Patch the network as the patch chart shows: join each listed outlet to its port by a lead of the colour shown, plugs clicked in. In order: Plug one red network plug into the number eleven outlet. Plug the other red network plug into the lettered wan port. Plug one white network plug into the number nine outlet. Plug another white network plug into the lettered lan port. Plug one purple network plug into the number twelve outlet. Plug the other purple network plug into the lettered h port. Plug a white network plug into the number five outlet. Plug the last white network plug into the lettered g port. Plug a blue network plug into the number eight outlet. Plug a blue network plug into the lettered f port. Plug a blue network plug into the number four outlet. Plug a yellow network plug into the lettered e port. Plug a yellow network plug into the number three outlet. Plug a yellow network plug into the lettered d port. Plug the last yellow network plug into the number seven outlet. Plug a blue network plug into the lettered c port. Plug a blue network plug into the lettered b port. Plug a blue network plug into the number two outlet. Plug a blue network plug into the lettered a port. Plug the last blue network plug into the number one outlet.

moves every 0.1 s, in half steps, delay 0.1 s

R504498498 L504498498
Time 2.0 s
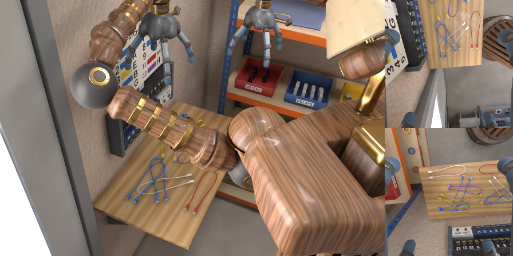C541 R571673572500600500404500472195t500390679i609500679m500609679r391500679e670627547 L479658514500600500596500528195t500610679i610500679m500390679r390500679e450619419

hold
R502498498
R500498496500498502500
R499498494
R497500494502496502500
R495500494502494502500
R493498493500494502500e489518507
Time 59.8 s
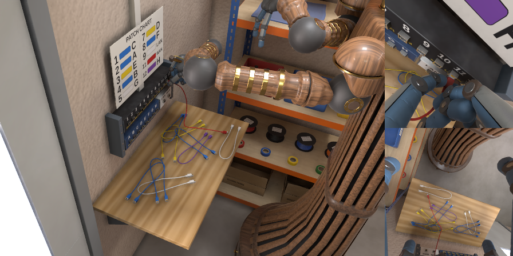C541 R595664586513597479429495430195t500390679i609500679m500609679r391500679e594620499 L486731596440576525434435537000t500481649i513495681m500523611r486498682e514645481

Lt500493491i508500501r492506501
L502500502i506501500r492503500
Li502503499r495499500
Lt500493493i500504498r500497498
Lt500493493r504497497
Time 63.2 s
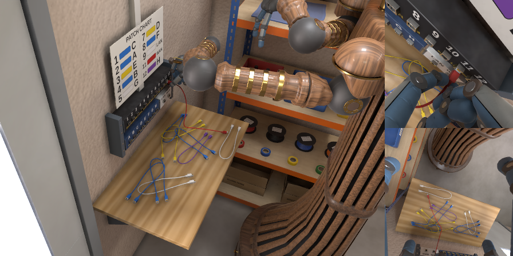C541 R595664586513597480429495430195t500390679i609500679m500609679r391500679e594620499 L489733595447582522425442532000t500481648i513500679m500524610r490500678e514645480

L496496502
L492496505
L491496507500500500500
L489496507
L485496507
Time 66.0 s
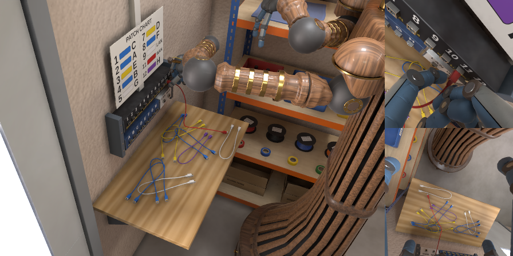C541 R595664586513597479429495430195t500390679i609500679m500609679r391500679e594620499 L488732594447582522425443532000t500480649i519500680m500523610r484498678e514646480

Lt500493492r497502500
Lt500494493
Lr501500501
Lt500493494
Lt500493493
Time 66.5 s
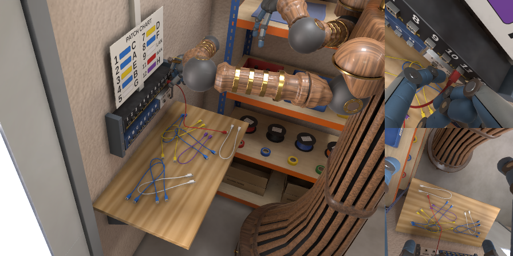C541 R595664586513597479429495430195t500390679i609500679m500609679r391500679e594620499 L488733594447582522425443532000t500481650i520500679m500524610r480500679e514646480

Lt500493490
Lt500493491
Lt500493490
hold
L506494499t500493492
L512490497
L518484494t500493493
L526478494t500494493
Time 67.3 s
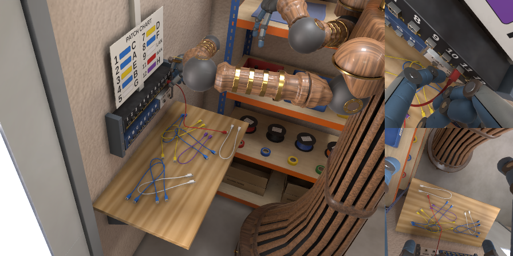C541 R594664586513597479429495430195t500390679i609500679m500609679r391500679e594620499 L489732594447582522425443532000t500481649i520500679m500524610r480500679e514645479

L537472487t500494494e502476498
L549468482t500493493e501474492
L560464477t500493490e501478488
L568464474t500493490e501478488
L566468474e501482492
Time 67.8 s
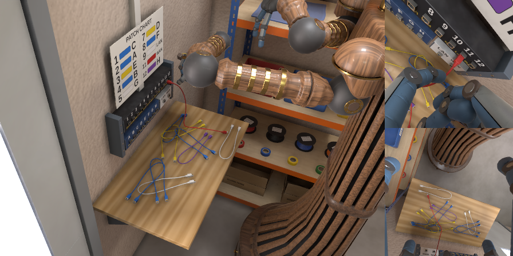C541 R595664586513597479429495430195t500390679i609500679m500609679r391500679e594620499 L500724589447582523425442532000t500481650i520500679m500523610r480500679e514639476

L558474479e502484496
L543482484
L529488491
L516494497t500493493
hold
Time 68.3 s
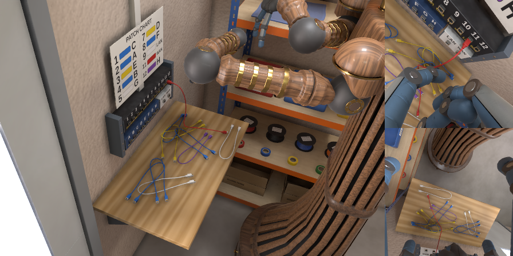C541 R595664586513597479429495430195t500390679i609500679m500609679r391500679e594620500 L513718584447582523425442532000t500481648i520500679m500524610r480500679e515634474

Lt500493494
Lt500493493
Lt500493490
Lt500493491
L504498502t500493491
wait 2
L510510505
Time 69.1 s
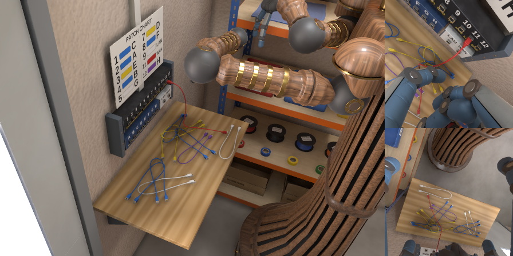C541 R595664586513597480429495430195t500390679i609500679m500609679r391500679e594620500 L514718584447582522425443532000t500480649i520500679m500524610r480500679e515634475

L519526508t500494493
L527544512
L533558515t500493494
L542574518t500493493
L546580520502502502500t500493490e504556544
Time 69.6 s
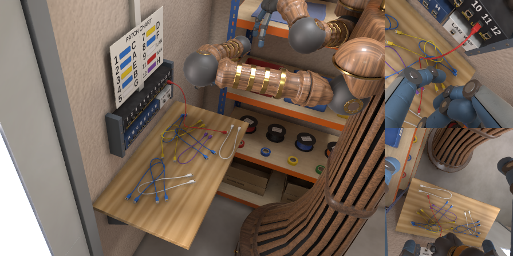C541 R595664586513597480429495430195t500390679i609500679m500609679r391500679e594620500 L520729586447582522425443532000t500481650i520500679m500523610r480500679e514641480

L544574516506506503500t500493491e502550528
L537562511512510503500t500493491
L527546506517516507500t500493492
L520536502521520508500
L516528501525524508500
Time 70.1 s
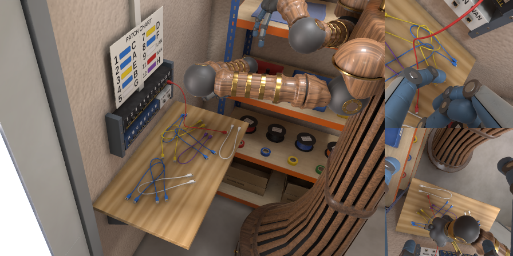C541 R595664586513597479429495430195t500390679i609500679m500609679r391500679e594620500 L528746590446578533429437533000t500480649i520500679m500524610r480500679e515655485

L512522499525526510500t500494493
L512520497523528510500
L512522499523528510500t500493494
L512522499521530510500t500493493
L510522501519532512500t500493490
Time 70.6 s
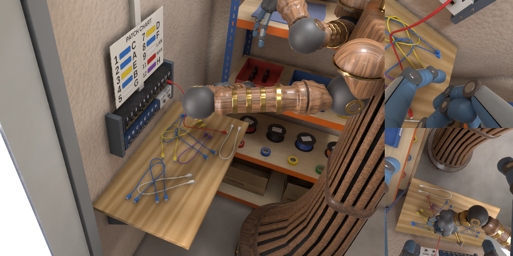C541 R595664586513597479429495430195t500390679i609500679m500609679r391500679e594620500 L532753591453561563445423533000t500481650i520500679m500523610r480500679e514665470

L508522501517532513500t500493491
L508520501515532513500t500493491
L508520501513534513500t500493492
L506520501511534513500
L506520501509534511500t500494492
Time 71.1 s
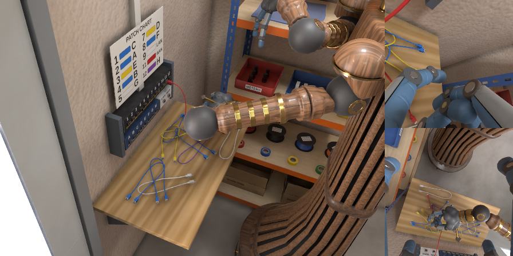C541 R595664586513597479429495430195t500390679i609500679m500609679r391500679e594620500 L535759592469546583466413536000t500480649i520500679m500524609r480500679e516674455

L506520501509536511500t500494493
L504518502507536513500
L504518502503536514500t500493494
L504518504501536514500t500493493
L503516506501534514500t500493490
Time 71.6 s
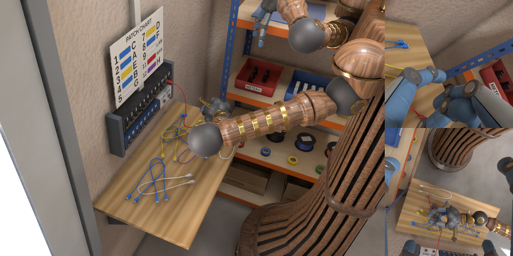C541 R595664586513597479429495430195t500390679i609500679m500609679r391500679e594620500 L537764593491539592487408538000t500481650i520500679m500524610r480500679e520681444

L505516506499534514500t500493491
L505516506495534514500t500493491
L505514506495534514500t500493492
L505514506493534515500
L507514505491532515500t500494492
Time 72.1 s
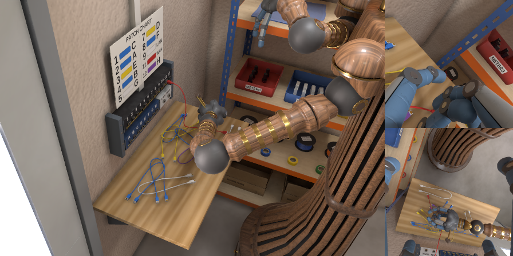C541 R595664586513597479429495430195t500390679i609500679m500609679r391500679e594620500 L539769594518542589515410540000t500480649i520500679m500524609r480500679e525693438

L509512507491532517500t500494493
L509512509489532517500
L509514509487532515500t500493494
L509512509487532515500t500493493
L509512507487530515500t500493490
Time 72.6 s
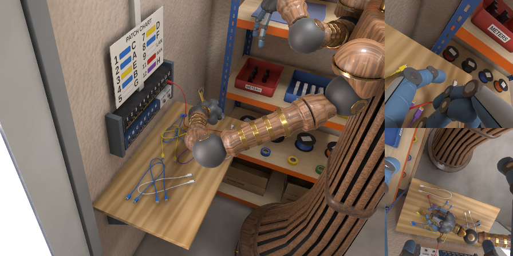C541 R595664586513597480429495430195t500390679i609500679m500609679r391500679e594620500 L541773595535553577538417540000t500481650i520500679m500524610r480500679e524694446

L509510509485528517500t500493491
L511512509483528518500t500493491
L511512509481528518500
L511512509481528518500
L511510511480528520500t500494492
